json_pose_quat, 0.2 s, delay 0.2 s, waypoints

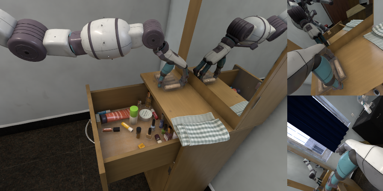R 770 -79 581, 8 99 -11, 99 -9 -9, 119, tips 21 -14 152, 30 130 154, 6 130 155. L 809 768 206, 0 0 -100, -75 -66 0, 95, tips 21 -1 154, 30 -117 155, 6 -114 154. Camera 920 136 630, -28 72 -63, 91 42 8
{"right": {"position": [0.770, -0.079, 0.581], "rotation": [0.472, -0.570, -0.480, -0.472], "gripper": 0.119, "thumb": [0.021, -0.014, 0.152], "index": [0.030, 0.130, 0.154], "middle": [0.006, 0.130, 0.155]}, "left": {"position": [0.809, 0.768, 0.206], "rotation": [0.000, -0.912, 0.411, 0.003], "gripper": 0.095, "thumb": [0.021, -0.001, 0.154], "index": [0.030, -0.117, 0.155], "middle": [0.006, -0.114, 0.154]}}

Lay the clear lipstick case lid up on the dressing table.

{"right": {"rotation": [0.472, -0.571, -0.480, -0.471]}, "left": {"position": [0.808, 0.769, 0.200], "rotation": [0.001, -0.912, 0.411, 0.003], "gripper": 0.080, "thumb": [0.022, -0.031, 0.154], "index": [0.030, -0.099, 0.156], "middle": [0.006, -0.103, 0.154]}}
